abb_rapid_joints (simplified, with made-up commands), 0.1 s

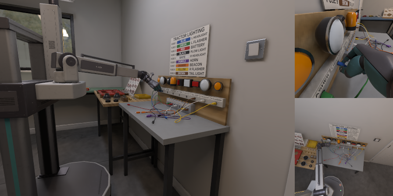R joints -33 83 215 -52 -71 137, 786 295 909, 62 12 -77, 20 -98 1, 0, tips 14 39 122, 16 61 122, 7 32 71, -8 28 65, -17 31 57. Torso joints 634. Base. Camera 341 -1054 1074, 22 96 -17, 97 -22 2
MoveAbsJ [-33.0,83.3,214.8,-52.2,-71.2,137.2], v10, fine, tool0;
g_MoveTo 0.0;
Set_thumb [14.0,38.9,121.5];
Set_index [15.9,61.1,122.0];
Set_middle [6.8,32.1,70.6];
Set_ring [-8.1,28.3,65.3];
Set_little [-16.9,30.9,56.7];
Set_torso [633.7];
Set_base [0.0,0.0,0.0];

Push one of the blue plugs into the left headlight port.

MoveAbsJ [-33.0,83.3,218.2,-52.1,-70.8,137.1], v150, fine, tool0;
Set_thumb [19.0,56.0,114.0];
Set_index [19.4,40.7,115.5];
Set_middle [6.8,32.1,70.4];
Set_ring [-8.1,29.3,62.5];
Set_little [-16.3,30.8,58.1];
Set_base [0.1,0.2,0.0];
